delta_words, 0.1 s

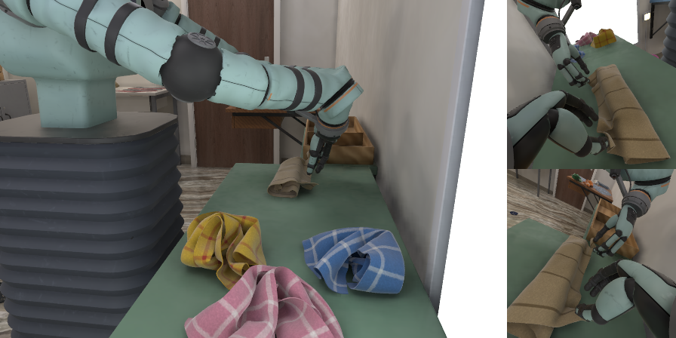R 127 245 808, -31 95 5, 42 9 90, 22, tips 13 22 104, 18 57 105, 3 57 105. L 151 245 949, -37 93 6, -8 -9 99, 27, tips 13 -19 104, 18 -59 105, 4 -60 105. Base. Camera 297, 0 29 96, 100 1 0

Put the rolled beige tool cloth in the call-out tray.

R up 9 near 11 tipnear 1 cw 3 tipright 3 open 1t500499500i500501500m500501500 L up 10 near 1 tipaway 1 ccw 5 tipright 4 open 4t500502500i500498500m500498500 B500500500
